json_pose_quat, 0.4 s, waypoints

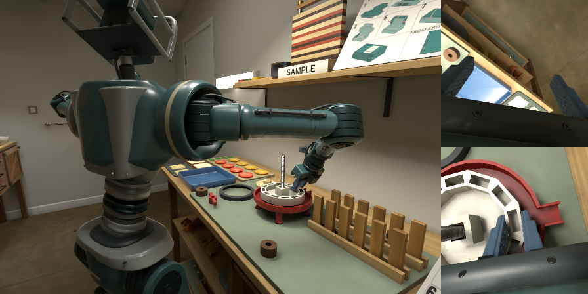R 547 -301 107, 27 46 -85, 86 -51 -1, 21. L 302 359 353, 0 0 -100, 0 100 0, 110. Base. Camera -351 -561 461, 80 56 -20, 57 -82 -2
{"right": {"position": [0.547, -0.301, 0.107], "rotation": [0.141, -0.836, -0.473, -0.239], "gripper": 0.021}, "left": {"position": [0.302, 0.359, 0.353], "rotation": [0.000, -0.001, 1.000, -0.001], "gripper": 0.110}, "base": [0.000, 0.000, 0.000]}

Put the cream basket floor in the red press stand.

{"right": {"position": [0.547, -0.301, 0.099], "rotation": [0.145, -0.837, -0.472, -0.237], "gripper": 0.000}, "left": {"position": [0.301, 0.358, 0.353]}, "base": [0.000, 0.000, 0.001]}
